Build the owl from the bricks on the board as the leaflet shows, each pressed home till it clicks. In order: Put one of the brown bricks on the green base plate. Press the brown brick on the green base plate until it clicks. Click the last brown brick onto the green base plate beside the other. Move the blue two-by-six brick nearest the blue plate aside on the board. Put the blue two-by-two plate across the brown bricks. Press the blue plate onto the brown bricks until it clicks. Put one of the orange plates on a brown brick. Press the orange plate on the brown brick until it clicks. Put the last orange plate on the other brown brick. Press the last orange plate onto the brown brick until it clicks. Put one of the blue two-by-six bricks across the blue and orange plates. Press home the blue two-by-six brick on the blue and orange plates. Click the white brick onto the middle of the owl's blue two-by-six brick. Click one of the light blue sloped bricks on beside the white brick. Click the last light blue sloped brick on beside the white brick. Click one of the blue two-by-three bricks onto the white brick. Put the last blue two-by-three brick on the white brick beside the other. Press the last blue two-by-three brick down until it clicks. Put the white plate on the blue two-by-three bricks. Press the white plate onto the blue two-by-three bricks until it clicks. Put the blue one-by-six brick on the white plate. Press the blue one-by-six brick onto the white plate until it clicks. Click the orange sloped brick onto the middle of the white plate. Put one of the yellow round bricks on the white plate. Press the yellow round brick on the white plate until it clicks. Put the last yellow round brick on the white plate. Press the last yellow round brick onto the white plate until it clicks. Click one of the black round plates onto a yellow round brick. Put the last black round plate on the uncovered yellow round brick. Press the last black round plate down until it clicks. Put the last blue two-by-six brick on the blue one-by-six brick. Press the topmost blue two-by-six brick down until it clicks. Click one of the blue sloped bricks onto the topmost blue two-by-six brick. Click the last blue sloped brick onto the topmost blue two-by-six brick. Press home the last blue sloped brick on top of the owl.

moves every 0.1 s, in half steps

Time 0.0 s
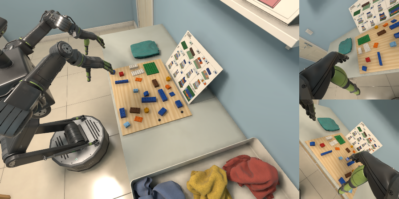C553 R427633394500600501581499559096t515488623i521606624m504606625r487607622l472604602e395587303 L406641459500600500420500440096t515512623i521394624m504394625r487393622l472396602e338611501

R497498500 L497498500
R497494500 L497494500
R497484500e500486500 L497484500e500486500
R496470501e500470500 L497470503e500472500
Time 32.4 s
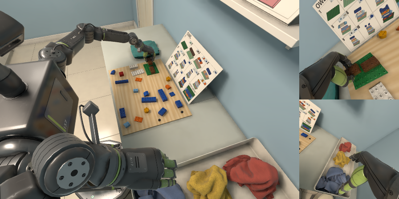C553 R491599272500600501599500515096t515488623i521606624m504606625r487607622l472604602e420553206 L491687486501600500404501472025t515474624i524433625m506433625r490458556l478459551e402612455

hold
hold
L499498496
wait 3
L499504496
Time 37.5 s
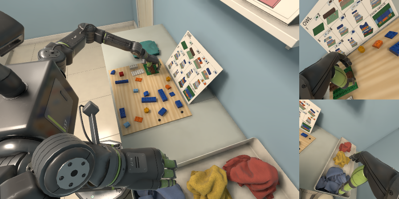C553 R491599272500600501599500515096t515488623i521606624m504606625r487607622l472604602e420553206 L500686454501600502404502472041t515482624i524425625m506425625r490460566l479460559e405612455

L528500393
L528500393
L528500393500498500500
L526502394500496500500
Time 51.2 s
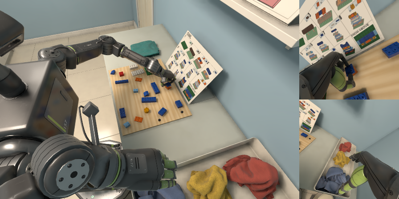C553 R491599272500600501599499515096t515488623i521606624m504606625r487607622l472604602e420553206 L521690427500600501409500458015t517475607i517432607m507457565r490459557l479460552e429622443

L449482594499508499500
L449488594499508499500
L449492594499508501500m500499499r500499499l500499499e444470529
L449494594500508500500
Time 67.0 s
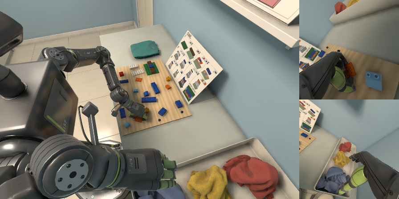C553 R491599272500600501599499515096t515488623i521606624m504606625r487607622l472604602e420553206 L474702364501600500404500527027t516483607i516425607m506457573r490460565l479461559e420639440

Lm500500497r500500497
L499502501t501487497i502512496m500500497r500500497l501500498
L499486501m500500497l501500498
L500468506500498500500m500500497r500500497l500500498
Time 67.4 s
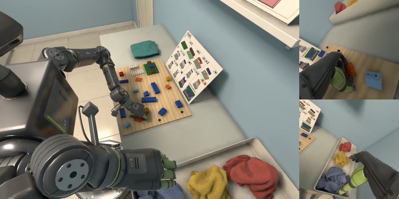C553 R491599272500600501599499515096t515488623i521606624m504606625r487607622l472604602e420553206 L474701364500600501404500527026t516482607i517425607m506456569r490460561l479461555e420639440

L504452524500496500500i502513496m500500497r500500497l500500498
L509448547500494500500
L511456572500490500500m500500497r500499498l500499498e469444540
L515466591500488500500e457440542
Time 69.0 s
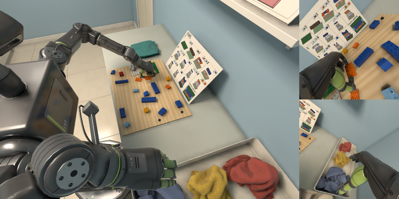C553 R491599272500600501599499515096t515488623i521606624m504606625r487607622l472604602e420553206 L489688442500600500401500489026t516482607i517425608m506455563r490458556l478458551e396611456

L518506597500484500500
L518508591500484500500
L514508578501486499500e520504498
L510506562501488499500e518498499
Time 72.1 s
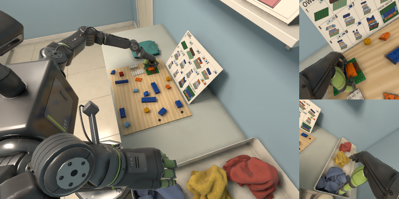C553 R491599272500600501599499515096t515488623i521606624m504606625r487607622l472604602e420553206 L494694470503599485403499475026t516482607i517425608m506455563r490458556l478458551e403615454

L499504499
L499506499
L499504499500500500500
hold
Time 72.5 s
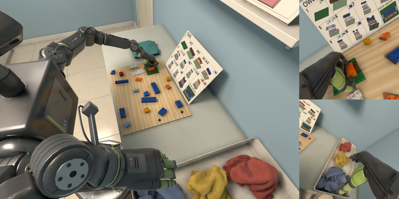C553 R491599272500600501599499515096t515488623i521606624m504606625r487607622l472604602e420553206 L494694470504599485403500475026t516482607i517425607m506455563r490458556l478458551e403616454

hold
L500498500
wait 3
Lt500489496i501511497r500499500
L499500499t500495498i501505499
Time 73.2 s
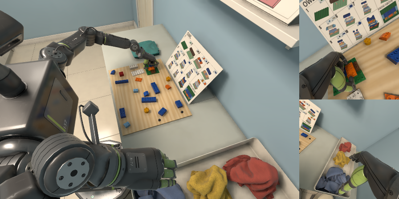C553 R491599272500600501599499515096t515488623i521606624m504606625r487607622l472604602e420553206 L494694470503599485403500475026t516482608i517425607m506455563r490458556l478458551e403616454

L499502496t500501500i500499500r500501500
Lt499503501i500498500r500501500
L497502497t499505504i499495502
Li499496503
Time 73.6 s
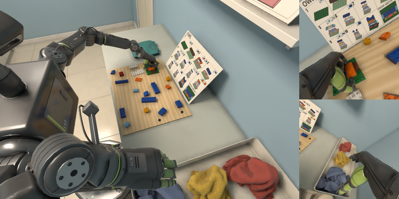C553 R491599272500600501599499515096t515488623i521606624m504606625r487607622l472604602e420553206 L494694470503599485403500475031t516485609i516422608m506455563r490458556l478458551e403616454

Li499497503
Lm500501504r500501502l500501501
Lm500501506r500501506l501502505
L500492497t500500499m500500506r500501505l500501504
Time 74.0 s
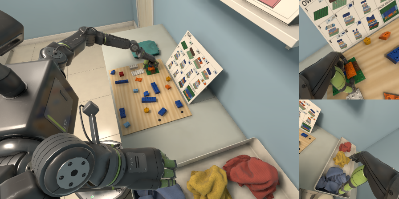C553 R491599272500600501599500515096t515488623i521606624m504606625r487607622l472604602e420553206 L494695470503599485403499475034t516487611i516419611m506456566r490459559l478459553e403616454

L500486497m500500506l501502504
L499480499m500500505r500500502l501502503
L497478500m500500504r500500502l501501503
L497484500r500500502
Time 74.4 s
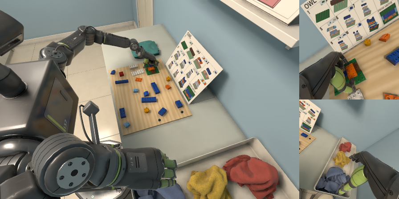C553 R491599272500600501599500515096t515488623i521606624m504606625r487607622l472604602e420553206 L494691470503599485403500475034t516487610i515419611m506456573r490460563l479462557e402614455

Lr500500502
Lr500500502l500500501
Lr500500502l500500501
Lt499501501i499498503l500500501
Lt500505510i499490514
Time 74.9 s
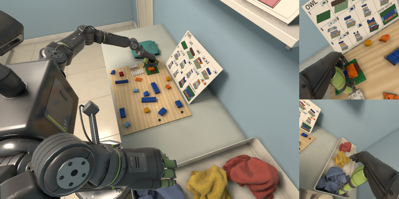C553 R491599272500600501599500515096t515488623i521606624m504606625r487607622l472604602e420553206 L494691470503599485403499475036t515488611i515417614m506456574r490460566l479461559e402614455

Lt500510514i500493513
Lt500508510
Lt502504504i501499502
Lt501500501
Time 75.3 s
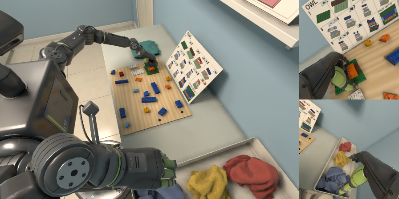C553 R491599272500600501599500515096t515488623i521606624m504606625r487607622l472604602e420553206 L494691470503599485403499475048t516497624i515410625m506456574r490460566l479461559e402614455

Lt500501500
L500488497
L500476497t499501500
L500470500501500499500
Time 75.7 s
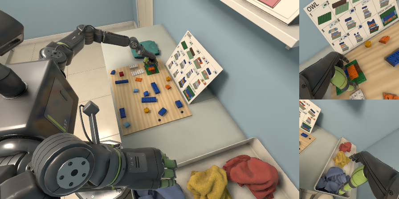C553 R491599272500600501599500515096t515488623i521606624m504606625r487607622l472604602e420553206 L494688470503599485403500475050t516497624i515409626m506456574r490460566l479461559e401613455

L503468500503500497500
L521474502510498493500
L544484505520496486500
L554492504523496483500
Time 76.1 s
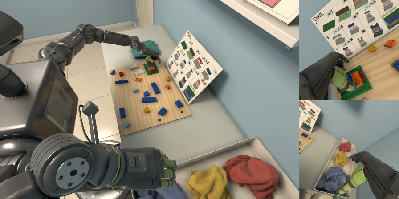C553 R491599272500600501599499515096t515488623i521606624m504606625r487607622l472604602e420553206 L501684471511599495404509473050t515497624i515409626m506456574r490460566l479461559e402613455

L551496504523496483500
L532500502516498490500
L510500499507500496500
hold
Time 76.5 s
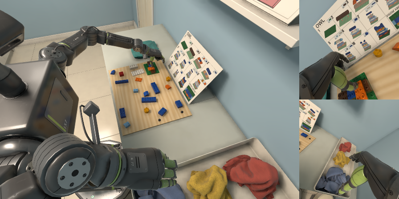C553 R491599272500600501599500515096t515488623i521606624m504606625r487607622l472604602e420553206 L507684472517598505405517474050t515497624i515409626m506456574r490460566l479461559e406615454

L497496500
hold
hold
L499504499
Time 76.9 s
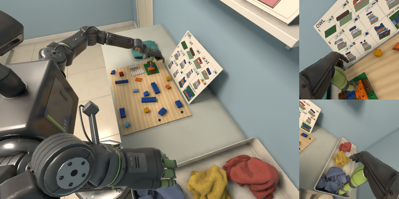C553 R491599272500600501599499515096t515488623i521606624m504606625r487607622l472604602e420553206 L507684472517598505405518474050t515497624i515409626m506456574r490460566l479461559e406615454

L500514500
L500520500
L499522499
L496522499
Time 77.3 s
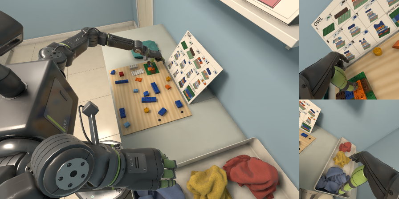C553 R491599272500600501599499515096t515488623i521606624m504606625r487607622l472604602e420553206 L508687473517598505405518474050t515498624i515409626m506456574r490460566l479461559e407616453

L496526499
L497532500
L497540500
L496542501
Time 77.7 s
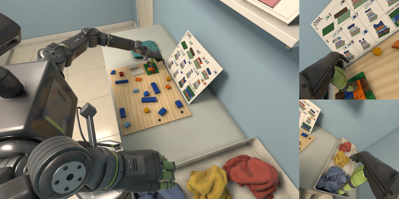C553 R490599271501600501599499515096t515488623i521606624m504606625r487607622l472604602e420552206 L508687472517599504405517473049t513497624i515409626m506456574r490460566l479461559e408617453

hold
L497530503
L499512504t504502502
L499502504
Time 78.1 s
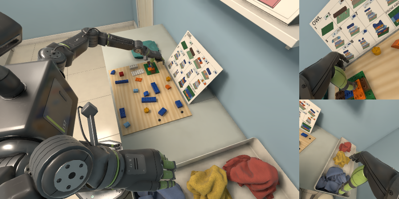C553 R491599272500600501599499515096t515488623i521606624m504606625r487607622l472604602e420553206 L507687472515599504405516474048t514496625i515409626m506456574r490460566l479461559e408617453

L499498504t504504501
L497490500
L497482500
L499482499t501501499
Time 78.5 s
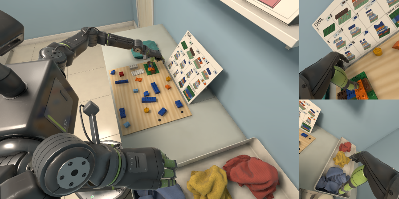C553 R491599272500600501599500515096t515488623i521606624m504606625r487607622l472604602e420553206 L507685473516599505405517474051t517499625i515409626m506456574r490460566l479461559e406616454

L499488499t499499499
Lt498499499
hold
Lt499499500i500501499
L492490494500502500500t500494496i500509488
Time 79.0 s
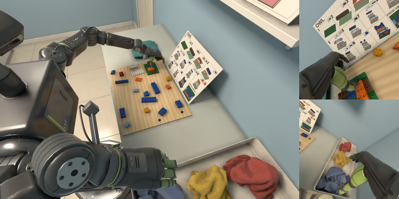C553 R491599272500600501599500515096t515488623i521606624m504606625r487607622l472604602e420553206 L507685473517598505405517474050t515498624i515409625m506456574r490460566l479461559e406616454

L483480488499506501500t500489488i500511484
L464480477499512504500t501489489i500505494
L441490462498520507500t499493496i500503501m500500499r500500499l500500499
L423502449500526508500t499500495i500501497m500500501r499500500l500499500
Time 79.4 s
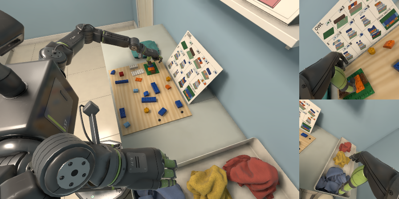C553 R491599272500600501599500515096t515488623i521606624m504606625r487607622l472604602e420553206 L500682468514599503403514482032t516485614i515419615m506456574r490460566l479461559e399611456

L415510440500530508500t499498497i500503498m500501500
L412518437498530510500t501493496i501507498m500500497r500500498l500499498
L415524440498530510500t500501499i500498500m499500500r500500501l500501500
L425528448500530511500t500499500i500502498m500500499r500500499l501500500
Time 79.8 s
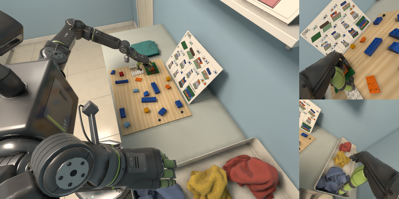C553 R491599272500600501599499515096t515488623i521606624m504606625r487607622l472604602e420553206 L483685457508600501400508501025t515481610i516425613m506457572r490460565l478460558e387605457

L441530456500530511500t500495500i501505498m500500497r500500497l501500498
L461528471500524508500t500504499i500497498m500500499r500500499l501500500
L479526484501518507500t500503499i500497500m500500502r500500502l500500501
L492516491501512504500t500505498i499494499m500500504r500500502
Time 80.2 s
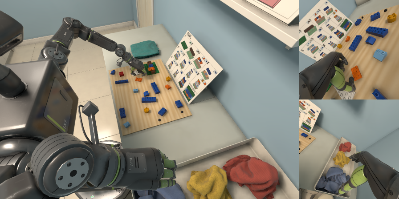C553 R491599272500600501599499515096t515488623i521606624m504606625r487607622l472604602e420553206 L472692449502600500402502521027t515483610i516424610m506457571r490460564l479461558e385604457

L496506496r500500502l500500501
hold
hold
L500510500
